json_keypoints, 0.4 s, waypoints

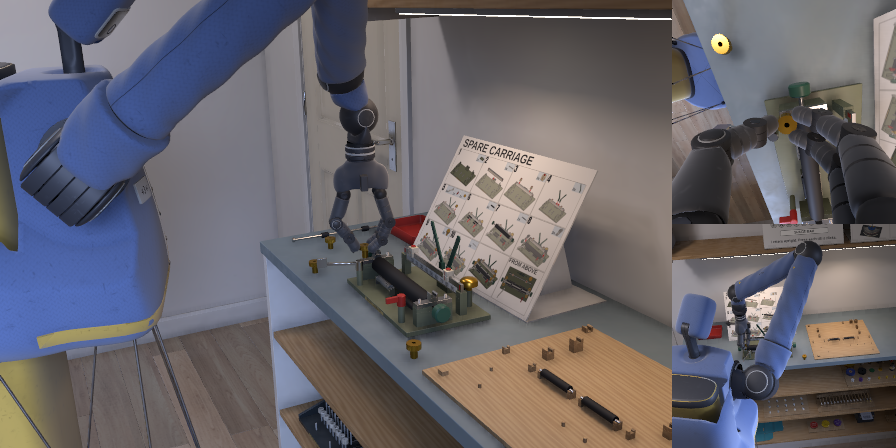R 581 -17 95, 0 1 -100, 100 -4 0, 13, tips 0 -18 176, 15 19 177, -15 17 177. Base. Camera 323 -1454 597, 13 94 -30, 99 -15 -5
{"arm": {"points": [581.2, -17.4, 214.6, 564.2, -16.0, 94.6, 597.6, -17.3, 94.6], "thumb": [0.0, -18.2, 176.0], "index": [15.2, 18.6, 177.2], "middle": [-15.2, 17.0, 177.4]}, "base": [0.0, 0.0, 0.000]}

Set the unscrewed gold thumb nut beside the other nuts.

{"arm": {"points": [580.7, -18.0, 218.2, 570.4, -16.8, 98.2, 590.5, -17.7, 98.2], "thumb": [0.0, -13.2, 174.0], "index": [15.2, 15.1, 176.2], "middle": [-15.2, 14.5, 176.4]}, "base": [0.1, 0.8, 0.000]}
